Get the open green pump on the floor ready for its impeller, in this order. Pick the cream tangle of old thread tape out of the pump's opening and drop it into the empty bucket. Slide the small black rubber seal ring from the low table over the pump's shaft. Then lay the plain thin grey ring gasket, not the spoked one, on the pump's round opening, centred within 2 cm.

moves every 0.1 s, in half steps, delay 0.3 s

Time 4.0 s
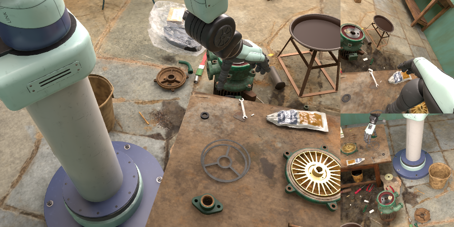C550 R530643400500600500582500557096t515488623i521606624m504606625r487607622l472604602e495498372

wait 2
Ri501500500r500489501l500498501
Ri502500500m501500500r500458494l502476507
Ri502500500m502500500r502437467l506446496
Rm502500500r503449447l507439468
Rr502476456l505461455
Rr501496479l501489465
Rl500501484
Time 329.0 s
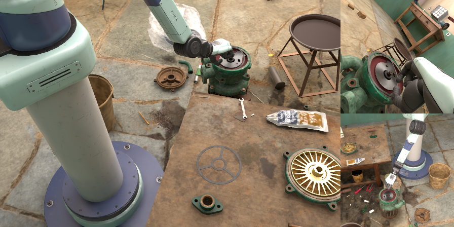C550 R536713495535593507572469562003t517533607i518560607m506543571r490541562l479539556e460588472

R527466528493498536500m500501502r500500502
R525466526492498535500r500500502l500500502
R523470523493496529500l500500501
R517476517496498522500
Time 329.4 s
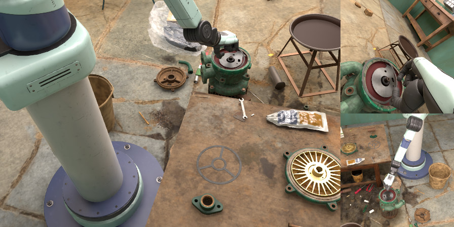C550 R539707499519598504575483564006t517531607i518563608m506543573r490540564l479539558e468577472

R512484511497498514500
hold
hold
hold
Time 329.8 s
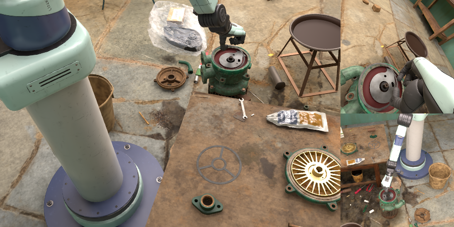C550 R542702502502600500576498565007t517531607i518563608m506544574r490540566l479539560e483567463

R494506509
R486512519
R473524538
R464532554
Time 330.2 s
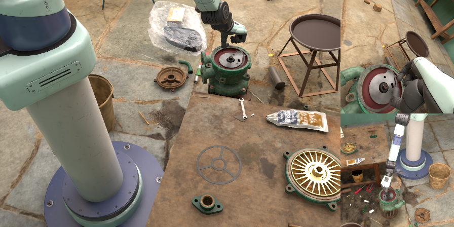C550 R542702503500600500575500566007t517531607i518563608m506544574r490540566l479539560e486565461

R458540566
R457544568
R464544557
R472544541
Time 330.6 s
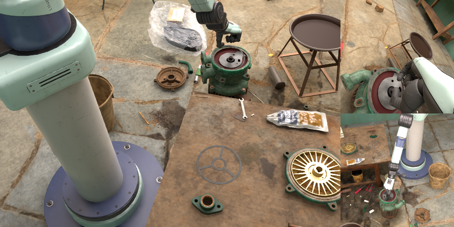C550 R538706510500600500575500566007t517531607i518563608m506544574r490540566l479539560e481570464

R484540523
R491536511
R496528505
R498522501
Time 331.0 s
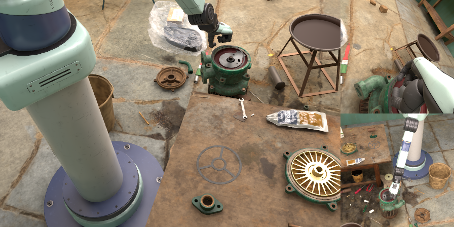C550 R532714519500600500575500566007t517531607i518563608m506544574r490540566l479539560e472581467

R501516497
R505512497
R505508494
R505506494
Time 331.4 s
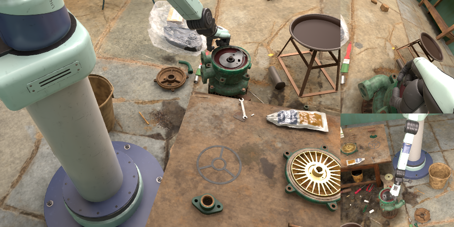C550 R531719520500600500575500566007t517531607i518563608m506544574r490540566l479539560e470588466

R506504491
R506504491i500500501
hold
R503504493
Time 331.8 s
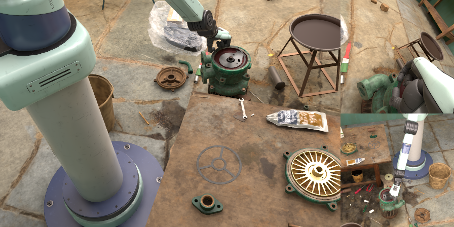C550 R532720519500600500575500566007t518531607i518562607m506544574r490540566l479539560e470590464

Rt500501500i500501501
hold
hold
R501494497i499501501
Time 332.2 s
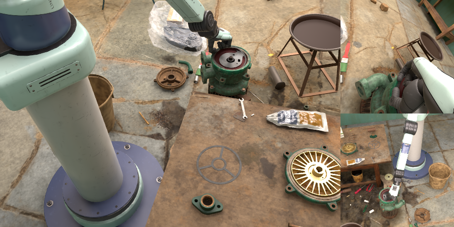C550 R532720519500600500575500566007t518531606i518562608m506544574r490540566l479539560e471590464

R502482496
R506468491
R513460484
R528460463
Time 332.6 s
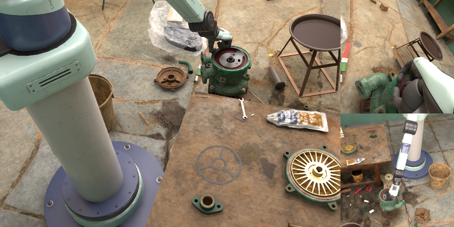C550 R532719518500600500575500566006t518532606i518563608m506544574r490540566l479539560e471590464

R543462443i500499499
R555466428
R559468423t500499500
R555470425
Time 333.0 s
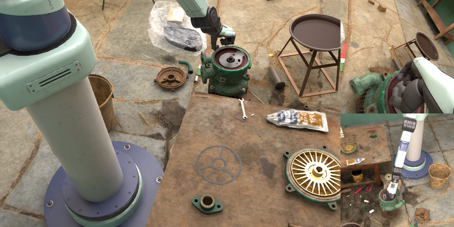C550 R536713514500600500575500566007t518532607i518563608m506544574r490540566l479539560e475581465

R550472431e559466445
R540478448e544474455
R527486465e529484468
R515492483e516492481
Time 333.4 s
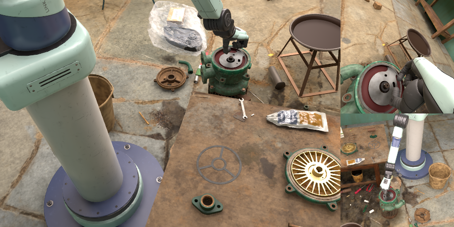C550 R546707501500600500575500566007t518531606i518563608m506544574r490540566l479539560e487573457

Re507498493
hold
R500502500
hold
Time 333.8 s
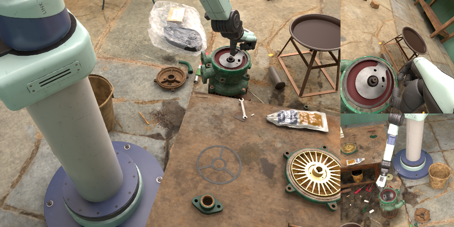C550 R550705495500600500575500566007t518531606i518563608m506544574r490540566l479539560e494569451

R499500498t499494500i499506500
R498490497t498484502i498517502
R494480495i498516501
R489462491t499490501
R483446485
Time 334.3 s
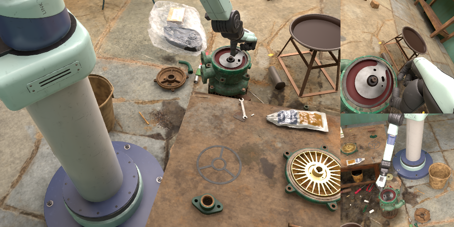C550 R551705495500600500575500566009t518530606i518564608m506544574r490540566l479539560e494569450

R477436482
R476432480
R476432480e493420515
R479434480e492426510
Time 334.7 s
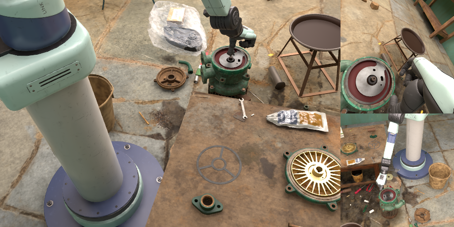C550 R549699493500600500575500566031t516515608i516579609m506544574r490540566l479539560e494562452

R483448485e492440506
R486464490e496458501
R492482496e497478499
Re500490500
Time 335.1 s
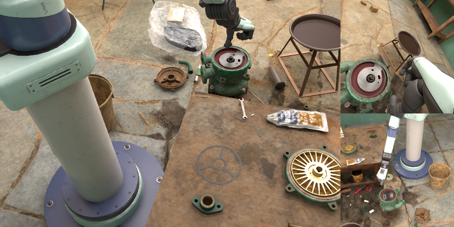C550 R545687490501600500575500566032t516515608i516580609m506544574r490540566l479539560e492547455

R500498500
hold
hold
hold
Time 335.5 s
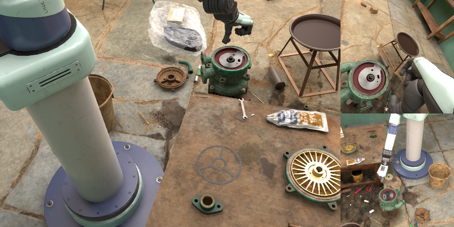C550 R543682488500600500575500566032t516515608i516580609m506544574r490540566l479539560e492542456

hold
hold
hold
hold
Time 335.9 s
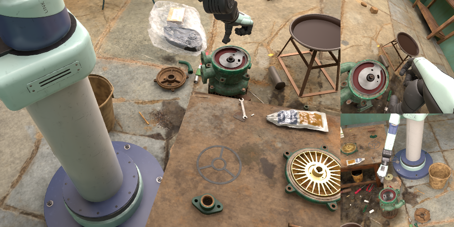C550 R543682488500600500575500566032t516515608i516580609m506544574r490540566l479539560e492542455

hold
hold
hold
hold
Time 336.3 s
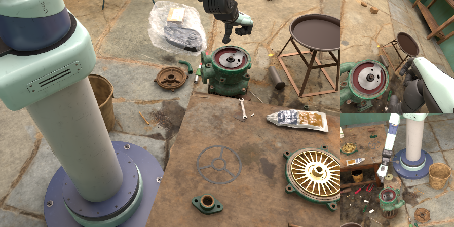C550 R543682488500600500575500566032t516515608i516580609m506544574r490540566l479539560e492542455

done
